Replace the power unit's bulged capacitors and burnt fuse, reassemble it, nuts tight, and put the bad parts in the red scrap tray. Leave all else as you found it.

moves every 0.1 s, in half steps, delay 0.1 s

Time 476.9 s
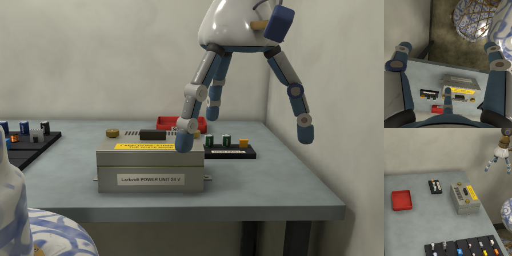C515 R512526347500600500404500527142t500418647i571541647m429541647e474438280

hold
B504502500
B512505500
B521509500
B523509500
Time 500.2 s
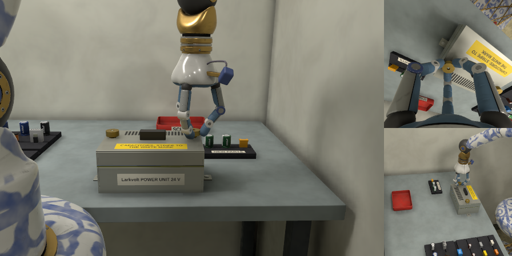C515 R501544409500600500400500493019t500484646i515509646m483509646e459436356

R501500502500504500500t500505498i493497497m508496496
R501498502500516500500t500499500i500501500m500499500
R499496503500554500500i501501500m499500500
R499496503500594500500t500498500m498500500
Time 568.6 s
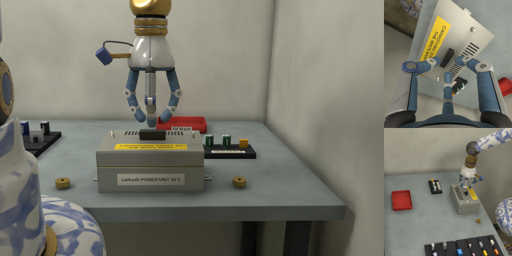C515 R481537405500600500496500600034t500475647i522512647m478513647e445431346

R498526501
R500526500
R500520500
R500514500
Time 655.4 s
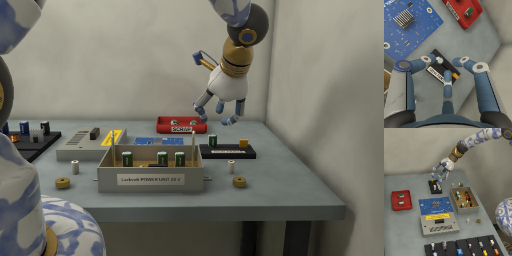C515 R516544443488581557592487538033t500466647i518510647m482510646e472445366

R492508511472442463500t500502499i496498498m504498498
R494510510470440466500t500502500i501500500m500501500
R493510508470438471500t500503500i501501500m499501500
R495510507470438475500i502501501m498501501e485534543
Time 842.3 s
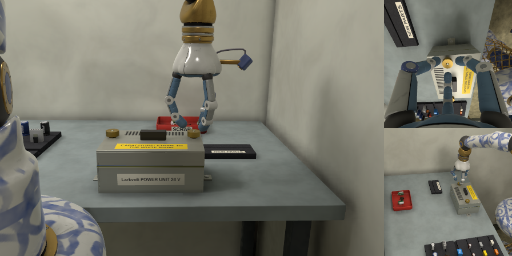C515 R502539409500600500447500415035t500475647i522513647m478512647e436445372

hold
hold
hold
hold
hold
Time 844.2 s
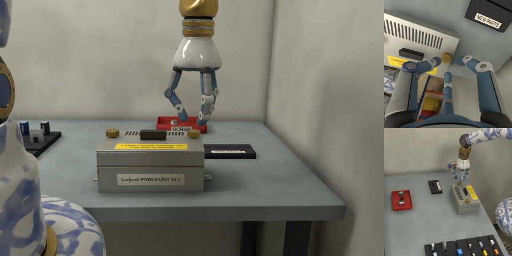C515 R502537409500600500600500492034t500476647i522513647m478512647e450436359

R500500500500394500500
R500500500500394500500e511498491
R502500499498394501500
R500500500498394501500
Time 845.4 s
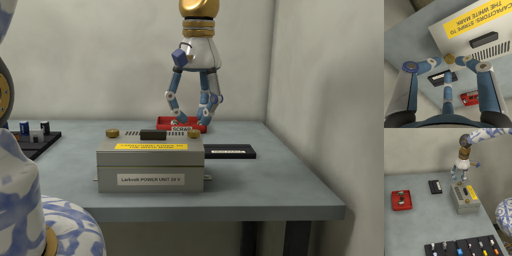C515 R502537409500600500430500571034t500476647i522513647m478512647e459434352

R500500500500392500500
R500500500500394500500
R499500498500394500500
R500500500500394500500
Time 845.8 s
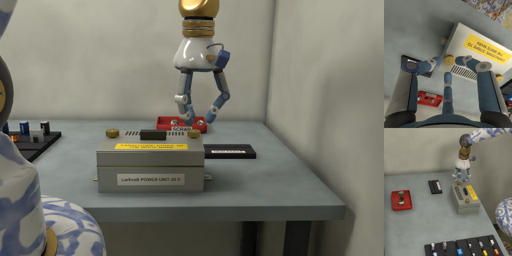C515 R502537409500600500400500497034t500476647i522513647m478512647e462434351

R500500500500394500500e503498498
R502500499500402500500
R500500500500438500500
R500498500500478500500
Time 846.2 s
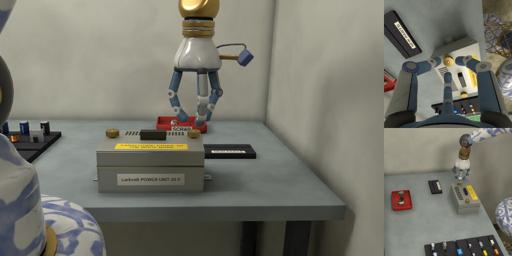C515 R502537409500600500428500431034t500476647i522513647m478512647e463434350

hold
hold
hold
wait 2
R496512500
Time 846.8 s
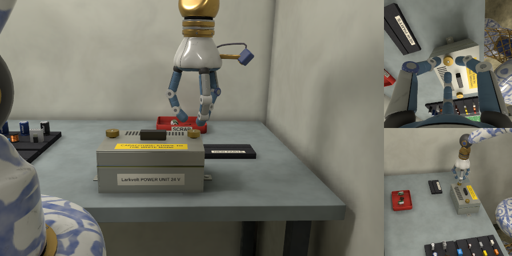C515 R502537409500600500431500428034t500476647i522513647m478512647e464434350

R492522502
R494526501
R498526501
R500522500
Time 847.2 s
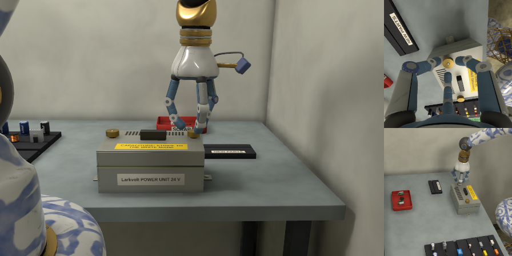C515 R501541409500600500431500428034t500476647i522513647m478512647e464434351

R500516500
R500508500
hold
hold
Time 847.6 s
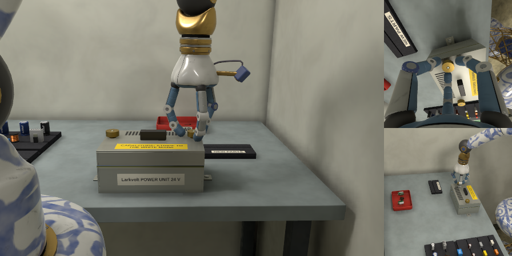C515 R501544409500600500431500428034t500476647i522513647m478512647e465435353

Rt500505500i495497500m505497500
hold
Rt500505500i495497500m505497500
Rt500505500i495497500m505497500
R500500500500502500500t500505500i495497500m505497500
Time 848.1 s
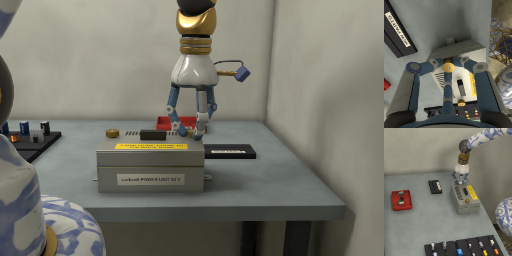C515 R501544409500600500431500428023t500481647i517510647m483510647e465435353

R500500500500510500500t500503499i495497498m505497498
R500502500500542500500t500509495i487493493m513493493
R500502500500574500500t500515491i480489487m520488487
R500500500500588500500t500517491i477490486m521486486
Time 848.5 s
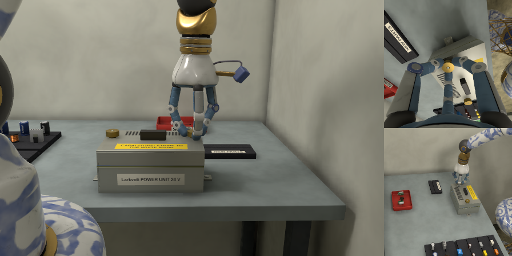C515 R501544409500600500417500445020t500483646i517507647m485511647e465435353

R500500500500592500500t500516492i476493487m518484487
R500498500500592500500i475496487m516481487
R500498500500592500500i474497487m513478488
R500498500500592500500i475499488m511475488
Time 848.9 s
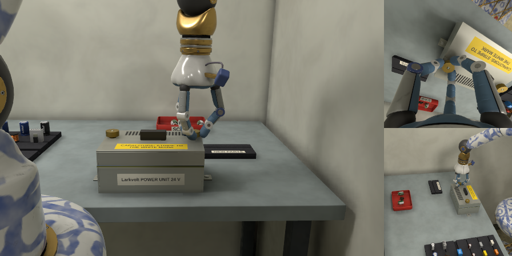C515 R501544409500600500401500510018t500483646i516502645m491516646e463435354

R502498503500592500500i477502489m510473487
R502498503500592500500i477505490m509470487
R499498503500588500500
R499498503502566499500t501515492i475509490m509471487
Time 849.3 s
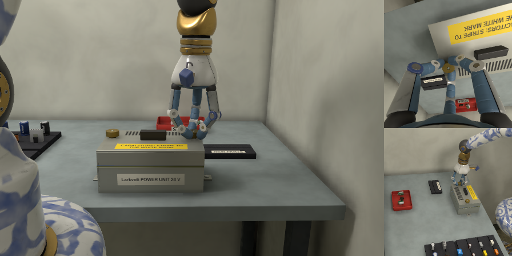C515 R501544409500600500429500571018t500484646i516499645m490515646e460436356

R501498502500544500500e486502508
R499498503500534500500
R502498503500532500500
R500500500500496500500
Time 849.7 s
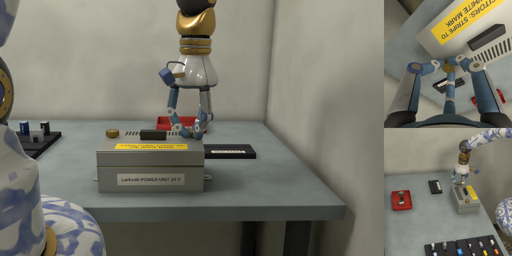C515 R501544409500600500457500590018t500483646i516499644m489515646e458436357

hold
Rt501516491i475510490m512471486
hold
hold
R500500500
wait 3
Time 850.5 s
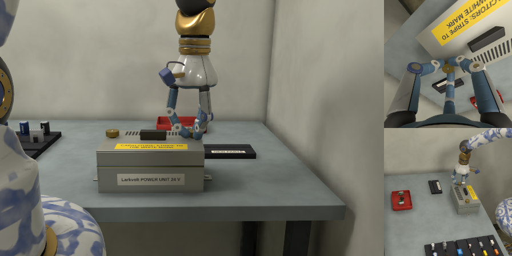C515 R500544408500600500452500588018t500484646i515500644m487515646e458436357

R500500500500500500500
hold
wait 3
R501500502t501508496i489500495m507484494
R504500503t500499500i500499500m501500500
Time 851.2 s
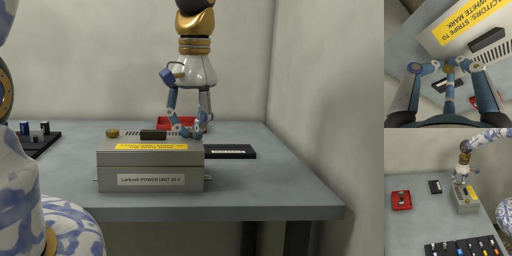C515 R500544408500600501451499587018t500484646i515501644m487515646e458436356

Ri501501500m499500500
R503500501498502501500t500499500i500503500m498501500
Rt500499500i500503500m497500500
R501500502500502500500t500498500i501503500m496500500
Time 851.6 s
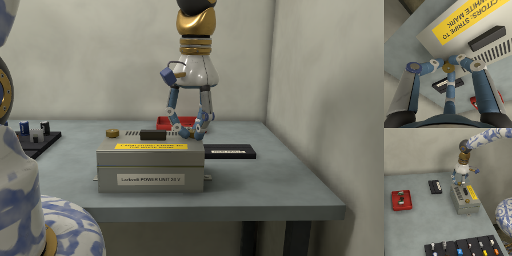C515 R501544409500600500452500588022t500481646i518500645m487517646e458436357

Rt500492500i508509501m490501501
Ri508513501m489501500
Rt500494500i507513501m491500500
Ri502507501m493498501
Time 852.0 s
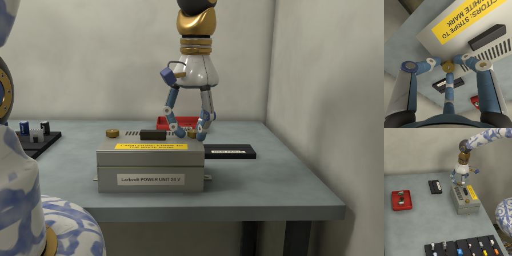C515 R501544409500600500453500588037t500474646i525510646m478517646e458436357

R499494498i499502501m498498501
R499482498m501498500
R496462497500514500500t500499501
R488436495500540500500
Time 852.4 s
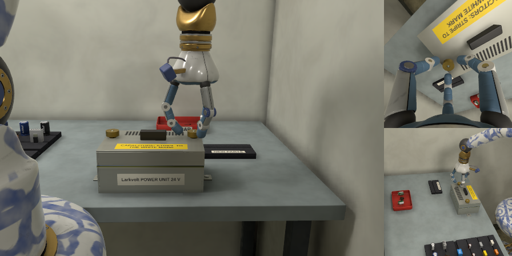C515 R501542409500600500454500589041t500473646i525514647m475515647e458435356

R473420488500562500500
R456418479500574500500
R442430470498576501500
R430446466498572501500
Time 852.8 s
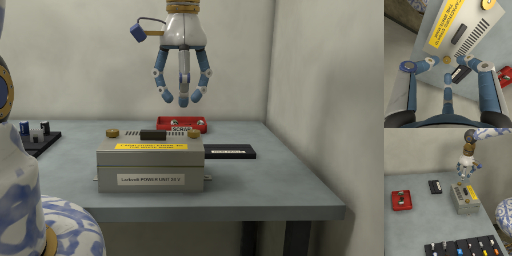C515 R493525405500600501500499600040t500472647i525514647m476514646e452431345

R438470471498560501500
R456496479498544501500
R476508490498526501500
R491506496500510500500
